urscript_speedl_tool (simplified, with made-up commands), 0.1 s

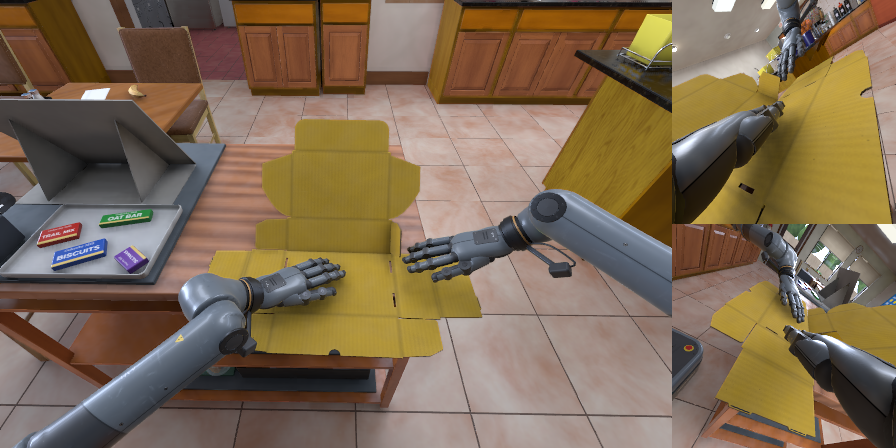R 247 528 365, -9 100 -2, -98 -8 19, 29, tips 58 103 74, 34 144 95, 6 153 101, -22 144 97. L -63 578 337, 29 94 17, -74 33 -59, 25, tips 58 -103 74, 33 -143 96, 6 -146 109, -21 -137 104. Base. Head 0 45. Camera 1398, 0 71 71, 100 0 0

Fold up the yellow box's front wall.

right: speedl(in_tool([0.120, -0.113, 0.078, -0.39, -0.12, -0.05]), a=5)
right: rq_move(178)
right: set_thumb([0.000, 0.000, 0.000])
right: set_index([0.000, 0.000, 0.000])
right: set_middle([0.000, 0.000, 0.000])
right: set_ring([0.000, 0.000, 0.000])
left: speedl(in_tool([-0.071, 0.025, -0.039, -0.09, 0.22, 0.88]), a=5)
left: rq_move(194)
left: set_thumb([0.000, 0.000, 0.000])
left: set_index([0.000, 0.000, 0.000])
left: set_middle([0.000, -0.015, -0.013])
left: set_ring([-0.006, -0.029, -0.029])
set_base([0.000, 0.000, 0.00])
set_head([0.00, 0.00])
